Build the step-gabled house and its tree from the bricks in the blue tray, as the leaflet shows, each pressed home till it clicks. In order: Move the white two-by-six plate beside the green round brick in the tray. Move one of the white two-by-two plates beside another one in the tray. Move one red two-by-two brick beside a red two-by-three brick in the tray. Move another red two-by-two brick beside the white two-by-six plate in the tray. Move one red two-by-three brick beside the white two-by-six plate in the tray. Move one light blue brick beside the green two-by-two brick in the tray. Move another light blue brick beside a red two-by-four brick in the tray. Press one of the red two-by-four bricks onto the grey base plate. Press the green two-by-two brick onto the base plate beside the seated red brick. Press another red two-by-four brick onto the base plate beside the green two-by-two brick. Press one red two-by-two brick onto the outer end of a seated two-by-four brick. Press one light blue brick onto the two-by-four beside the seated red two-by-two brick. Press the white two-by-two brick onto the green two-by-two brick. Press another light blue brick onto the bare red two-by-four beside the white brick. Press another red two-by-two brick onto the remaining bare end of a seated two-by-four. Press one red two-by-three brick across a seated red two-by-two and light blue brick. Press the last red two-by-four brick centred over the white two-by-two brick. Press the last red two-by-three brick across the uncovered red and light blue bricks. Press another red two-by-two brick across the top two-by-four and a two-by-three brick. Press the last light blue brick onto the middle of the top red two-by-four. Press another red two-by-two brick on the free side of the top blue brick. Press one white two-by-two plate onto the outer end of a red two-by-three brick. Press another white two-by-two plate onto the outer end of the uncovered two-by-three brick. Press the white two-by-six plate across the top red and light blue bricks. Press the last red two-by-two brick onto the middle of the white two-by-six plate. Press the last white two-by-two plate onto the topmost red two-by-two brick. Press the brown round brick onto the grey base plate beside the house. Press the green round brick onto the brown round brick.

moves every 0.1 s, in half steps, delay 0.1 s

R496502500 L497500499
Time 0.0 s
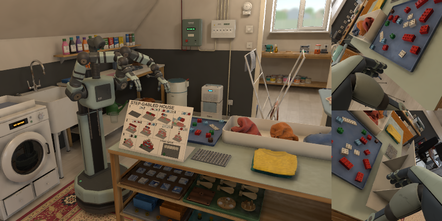C518 R444604681500600500574500433081t513490603i518589604m503590605r489590602e357553692 L489628761501600500425501566081t513510603i518411604m503411605r489410602e416551764

R488502495
R477502485
R458500470 L496502500
R438500453
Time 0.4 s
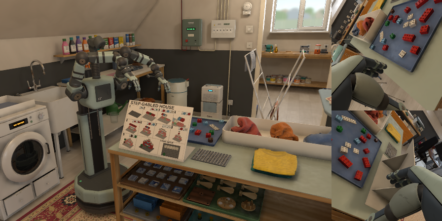C518 R439604678499600500574500433081t513490603i518589604m503590605r489590602e353552689 L490628761500600500425501566081t513510603i518411604m503411605r489410602e416551764

R422500443 L496500500
R413502434
R409502430
R409502431e417514450
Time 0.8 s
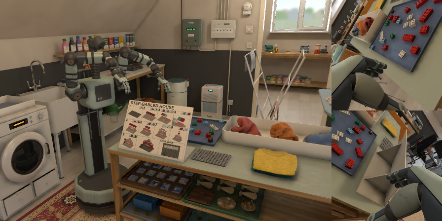C518 R422604664500600500574500433081t513490603i518589604m503590605r489590602e336552678 L489628761500600500425501566081t513510603i518411604m503411605r489410602e416551764

R409502431e420528444
R409502431e421532450
R409500431e421530464
R408500432
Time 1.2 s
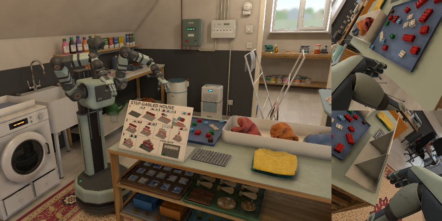C518 R403604649500600501574500433081t513490603i518589604m503590605r489590602e317559668 L489628761500600500425500566081t513510603i518411604m503411605r489410602e416551764

R408502432
R410502433
R413502434e439542481
R417500437e452548475
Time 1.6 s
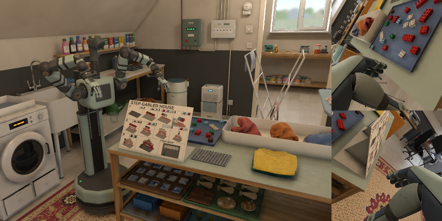C518 R383605634500600501575500433081t513490603i518589604m503590605r489590602e301568663 L489628761500600500425501566081t513510603i518411604m503411605r489410602e416551764

R425500444e463546476
R439502455e476536483
R461502471e487520491
R485500488
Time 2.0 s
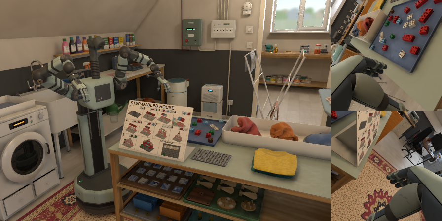C518 R370605624500600501575501433081t513490603i518589604m503590605r489590602e295577658 L489628761500600500425500566081t513510603i518411604m503411605r489410602e417551764

hold
hold
hold
hold
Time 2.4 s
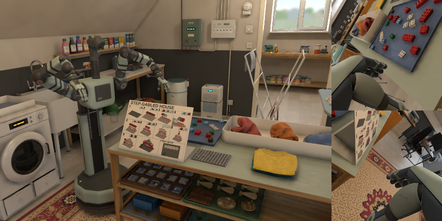C518 R370605623499600501574501433081t513490603i518589604m503590605r489590602e295576658 L489628761500600500425500566081t513510603i518411604m503411605r489410602e417551764

hold
hold
R500502504
R501502506
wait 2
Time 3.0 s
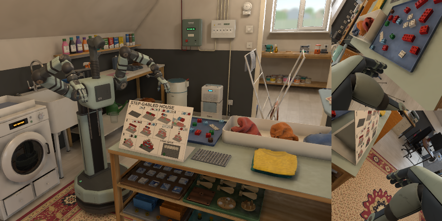C518 R370605624499600501574501433081t513490603i518589604m503590605r489590602e295576658 L489628761500600500425501566081t513510603i518411604m503411605r489410602e417551764

hold
E492502
E472507
E442514
R497502504 E409521
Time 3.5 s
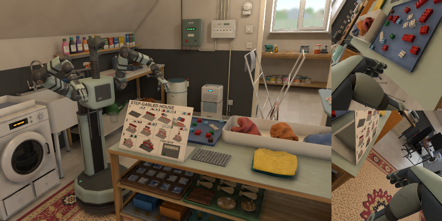C518 R370605624499600501574501433081t513490603i518589604m503590605r489590602e295576658 L489628761500600500425501566081t513510603i518411604m503411605r489410602e417551764

E380528
E360533
E349536
E347537
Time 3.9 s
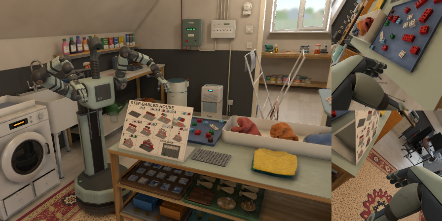C518 R370605624499600501574501433081t513490603i518589604m503590605r489590602e295577658 L489628761500600500425501566081t513510603i518411604m503411605r489410602e417551764

E356535
E375530
E402523
E436515
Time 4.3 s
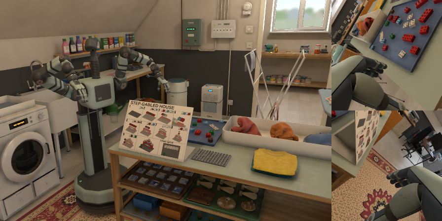C518 R370605624499600501574501433081t513490603i518589604m503590605r489590602e295577658 L489628761500600500425501566081t513510603i518411604m503411605r489410602e417551764

hold
hold
hold
hold
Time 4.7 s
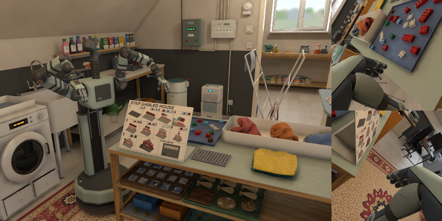C518 R370605624499600501574501433081t513490603i518589604m503590605r489590602e295577658 L489628761500600500425501566081t513510603i518411604m503411605r489410602e417551764

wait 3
E507500
E524498
E551496
E580494
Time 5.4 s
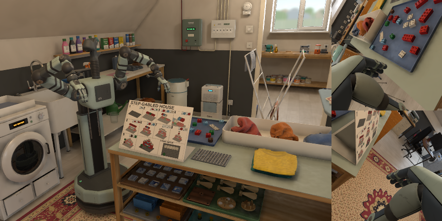C518 R370605624499600501574501433081t513490603i518589604m503590605r489590602e295577658 L489628761500600500425501566081t513510603i518411604m503411605r489410602e417551764

E608492
E633490
E652488
E663487
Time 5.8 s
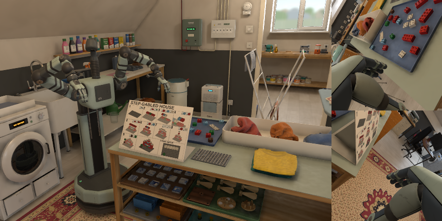C518 R370605624499600501574501433081t513490603i518589604m503590605r489590602e295577658 L489628761500600500425501566081t513510603i518411604m503411605r489410602e417551764

E667487
E666487
E656488
E640489
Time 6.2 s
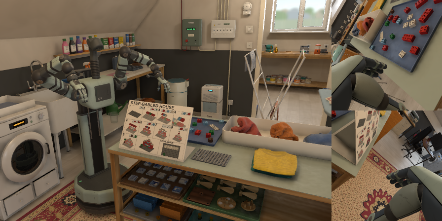C518 R370605624499600501574501433081t513490603i518589604m503590605r489590602e295577658 L489628761500600500425501566081t513510603i518411604m503411605r489410602e417551764

E618491
E591493
E560496
hold
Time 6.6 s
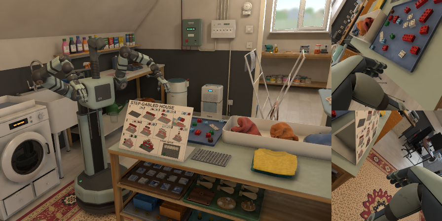C518 R370605624499600501574501433081t513490603i518589604m503590605r489590602e295577658 L489628761500600500425501566081t513510603i518411604m503411605r489410602e417551764

hold
hold
hold
hold
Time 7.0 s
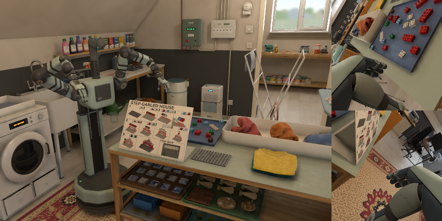C518 R370605624499600501574501433081t513490603i518589604m503590605r489590602e295577658 L489628761500600500425501566081t513510603i518411604m503411605r489410602e417551764

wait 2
B501501497
B503505489
B505510477
B508515465
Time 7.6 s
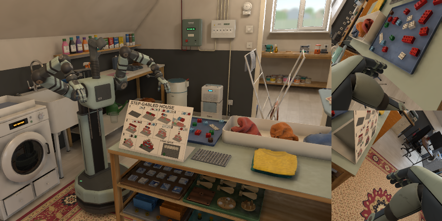C518 R367605624500600501572501431081t513490603i518589604m503590605r489590602e293577661 L491628757501600500427501569081t513510603i518411604m503411605r489410602e419551763

B511519454
B514522444
B517526436
B518528430
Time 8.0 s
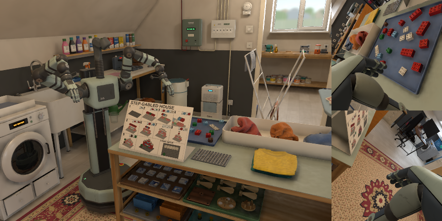C518 R353605626500600501558501418081t513490603i518589604m503590605r489590602e288576674 L500628733500600500442501581081t513510603i518411604m503411605r489410602e429551754

B519530425
R501500504 B520531423
B521532422
B520530425
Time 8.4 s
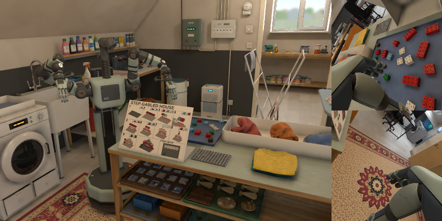C518 R339605631500600501540501408081t513490603i518589604m503590605r489590602e285577694 L504628707500600500459501591081t513510603i518411604m503411605r489410602e440551740

B518529428
B517527433
B515524440
B513520450
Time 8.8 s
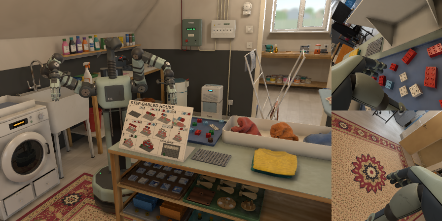C518 R327605639500600501521501402081t513490603i518589604m503590605r489590602e286577711 L504628680500600500479500598081t513510603i518411604m503411605r489410602e447551725

B510516460
B507511471
B504506483
hold
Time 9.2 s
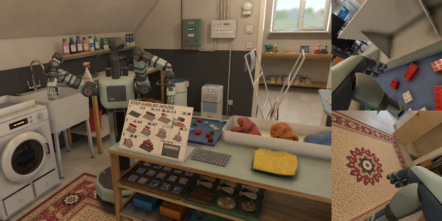C518 R321605643500600501512501401081t513490603i518589604m503590605r489590602e287576719 L501628667500600500488500599081t513510603i518411604m503411605r489410602e449551718

hold
hold
hold
hold
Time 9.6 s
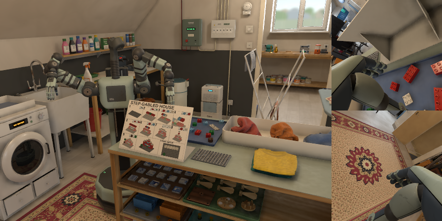C518 R321605644500600501512501401081t513490603i518589604m503590605r489590602e287576719 L501628667500600499488501599081t513510603i518411604m503411605r489410602e449551718

hold
Lm500503500
Li498500500m500520498r500513501
Li496500500m501543483r500537494
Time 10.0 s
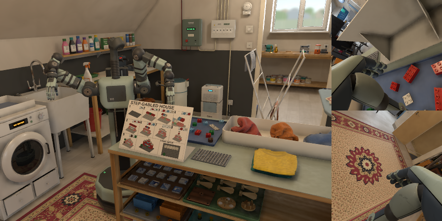C518 R321605643500600501512501401081t513490603i518589604m503590605r489590602e287576719 L501628667500600500488500599081t513510603i517411604m503416605r489413603e449551718

Li496500500m502547463r502553471
Li497500500m501530463r502541456
Lm501511477r502520464
Lr501504482
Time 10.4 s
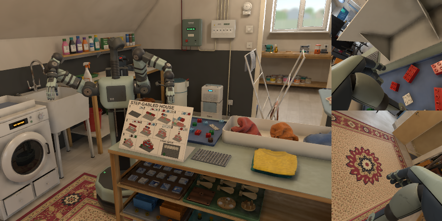C518 R321605643500600501512501401081t513490603i518589604m503590605r489590602e287576719 L501628667500600499488501599061t513510603i513411604m505462567r491466563e449551718

Lm500501495r500501494
Lt500499500i500501500r500499495
L511502504500494500500t500496501i500504501
L524502503500488500500t500493501i500507501
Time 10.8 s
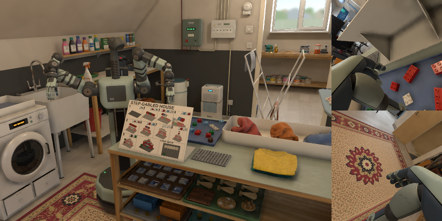C518 R321605643500600501512501401081t513490603i518589604m503590605r489590602e287576719 L502628667500600500486500599058t513509604i513413604m505463563r491466556e449551718

L544502504500478500500t500491498i500509497
L561502505500468500500t500489493i500510492
L569504506500464500500t500489488i500510488
L571506505500462500500t500490488i500509489
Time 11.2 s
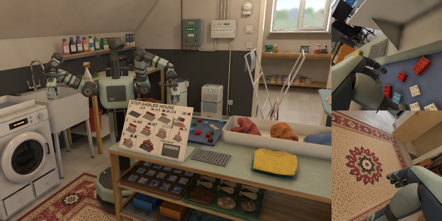C518 R321605643500600501512501401081t513490603i518589604m503590605r489590602e287576719 L514628668500600500466500594038t513496598i513427598m505463562r491466555e453552716

L571506505499462498500t500496499i500504499
L571506505500462497500t499500499i499499500
L571506505502462499500t500498498i500501499
L569508506500462500500t500496499i501505498m500500499
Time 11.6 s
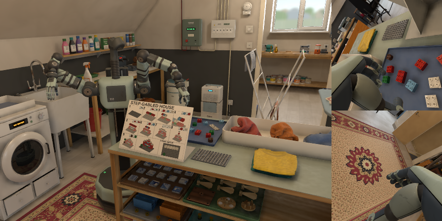C518 R321605643500600501512501401081t513490603i518589604m503590605r489590602e287576719 L531629669500600500438500578031t513491593i513431593m505463562r491466555e458555712

L569512506499462498500t501488498i502513495m500500497r500500498
L571514505500462497500t500500498i500499499m501500500r500501500
L571514505502462499500t500502498i499497500m500500501r500500501
L569516506500462500500i499494501
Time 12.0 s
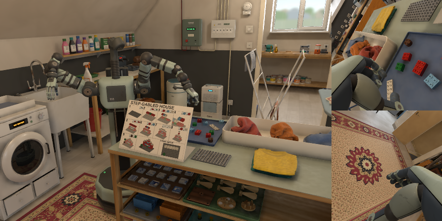C518 R321605643500600501512501401081t513490603i518589604m503590605r489590602e287577719 L544632669500600500420500560026t513487591i513434591m505463562r491466555e465559707

L566518506500462500500
L566520506502462499500e534532475
L566524506500462497500e539536474
L565528504500464497500e541538480
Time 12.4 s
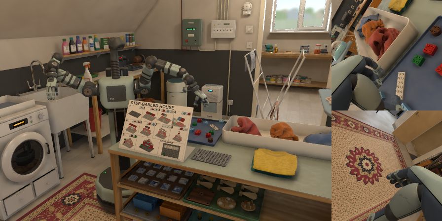C518 R321605643500600501512501401081t513490603i518589604m503590605r489590602e287576719 L559636670500600500406500535028t513489591i513433592m505463562r491466556e474566702

L562534504500464500500e544540483
L561538505500462500500
L558542505500462497500
L552548505500462497500
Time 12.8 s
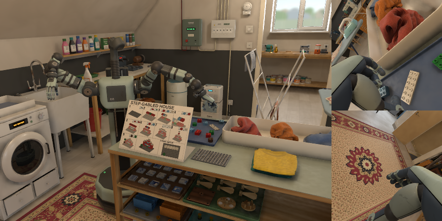C518 R321605643500600501512501401081t513490603i518589604m503590605r489590602e287577719 L573644671500600500400500508029t513489591i513433592m505463562r491466556e484576699

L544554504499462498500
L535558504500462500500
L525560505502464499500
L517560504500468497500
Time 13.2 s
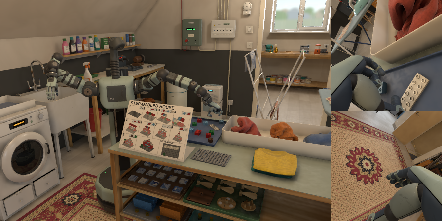C518 R321605643500600501512501401081t513490603i518589604m503590605r489590602e287577719 L581656671499600500402500480029t513489591i513433592m505463562r491466556e493589696

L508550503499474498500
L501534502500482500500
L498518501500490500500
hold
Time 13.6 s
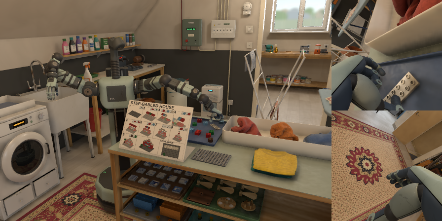C518 R321605643500600501512501401081t513490603i518589604m503590605r489590602e287577719 L582664671500600500406500466029t513489591i513433592m505463562r491466556e496596695

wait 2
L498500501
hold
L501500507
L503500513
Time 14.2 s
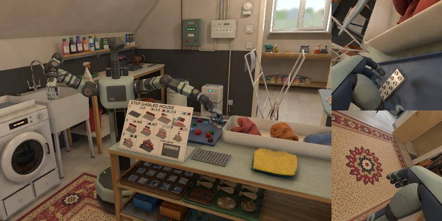C518 R321605643500600501512501401081t513490603i518589604m503590605r489590602e287576719 L583664671500600500406500466029t513489591i513433592m505463562r491466556e496596695

L510500526
L514502538
L514504541
L513504536
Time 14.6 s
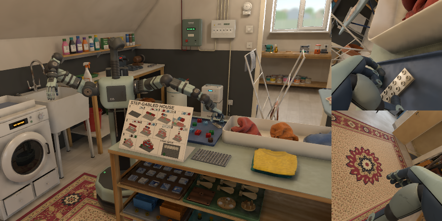C518 R321605643500600501512501401081t513490603i518589604m503590605r489590602e287576719 L586665678500600500406500466029t513489591i513433592m505463562r491466556e498595697

L510508526
L505510514
L500508506
hold
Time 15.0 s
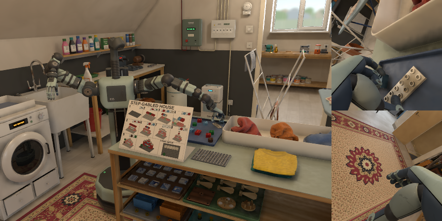C518 R321605643500600501512501401081t513490603i518589604m503590605r489590602e287576719 L587666681500600500406500466029t513489591i513433592m505463562r491466556e499595698

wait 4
L497500503
hold
L497498503
hold
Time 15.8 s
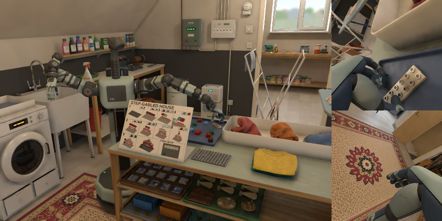C518 R321605643500600501512501401081t513490603i518589604m503590605r489590602e287576719 L587666682500600500406500466029t513489591i513433592m505463562r491466556e499595698

hold
L497508500500502500500
L497516500
L497524500
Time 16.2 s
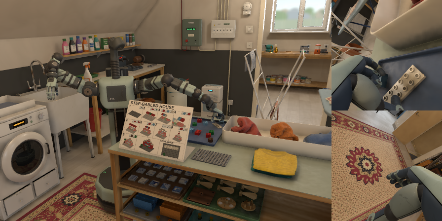C518 R321605643500600501512501401081t513490603i518589604m503590605r489590602e287576719 L587668681500600500406500466029t513489591i513433592m505463562r491466556e499596698

L497530500499500498500
L497532503
L498526504
L497518503
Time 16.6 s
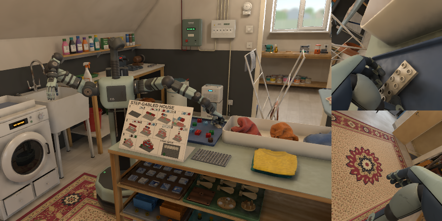C518 R321605643500600501512501401081t513490603i518589604m503590605r489590602e287576719 L587674681500600500406500466029t513489591i513433592m505463562r491466556e500599698

L498512501
L498506501
Lt499500500
hold
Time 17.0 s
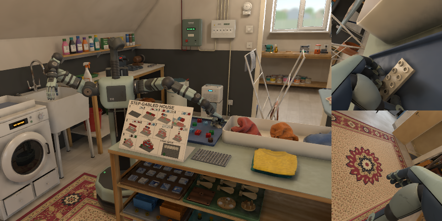C518 R321605643500600501512501401081t513490603i518589604m503590605r489590602e287576719 L587675681500600500406500466028t513489591i513433591m505463562r491466556e500600697

hold
Lt500496500i500503500
Lt501494500i501505500
hold
Li501505501
Li500505501
hold
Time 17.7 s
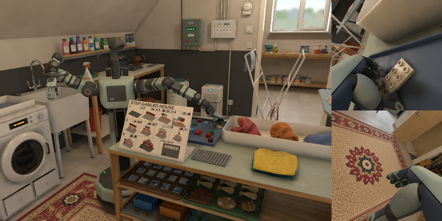C518 R321605643500600501512501401081t513490603i518589604m503590605r489590602e287576719 L587675681500600500406500466020t514483591i514438591m505463562r491466556e500600697

Lt500499500i500505500
Lt500498500i500505500
Lt500500499i500501500
Lt500498499i500502499m500500499r500500499
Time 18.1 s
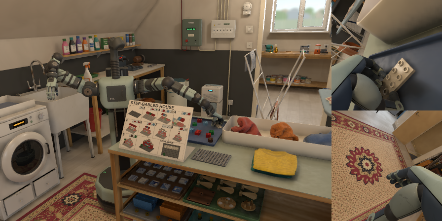C518 R321605643500600501512501401081t513490603i518589604m503590605r489590602e287576719 L587675681501600500406500466018t514483591i514442591m505463562r491466556e500600697

Lt500496499i500503499m500500497r500500497
Li500504499
Lt500496499m500500497
Li501505499m500500497r500500498
Lr500500498
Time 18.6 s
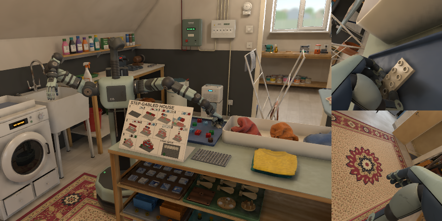C518 R321605643500600501512501401081t513490603i518589604m503590605r489590602e287576719 L587675681500600500406500466017t514481590i514441591m505463559r491466553e500600697

Lm500500497r500500498
hold
L498500501m500500498r500500498
L498496501
L498488501
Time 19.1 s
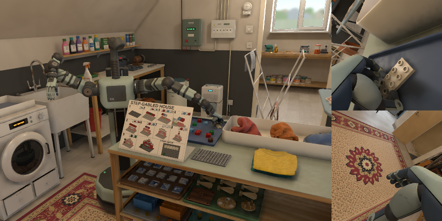C518 R321605643500600501512501401081t513490603i518589604m503590605r489590602e287576719 L587675681500600500406500466016t514481591i514441591m505463555r491466550e500600697

L498482501r500499499
L498478501
L497474503
L489464499
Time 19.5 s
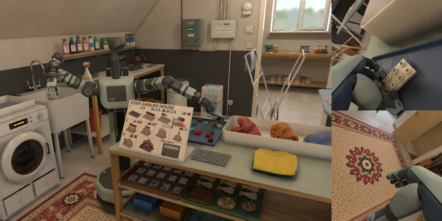C518 R321605643500600501512501401081t513490603i518589604m503590605r489590602e287576719 L587671681500600500406500466016t514481591i514442591m505463555r491465549e499597698

L478450496502496499500
L451450490502492499500
L418468482500486500500e430454471
L395486477500484500500
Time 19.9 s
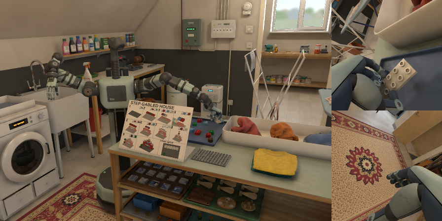C518 R321605644500600501512501401081t513490603i518589604m503590605r489590602e287576719 L579662680500600500407500463016t514481591i514442591m505463555r491465549e489588694

L388496475500484500500
L392502477500484500500
L399504479501484502500
L416510483501486502500
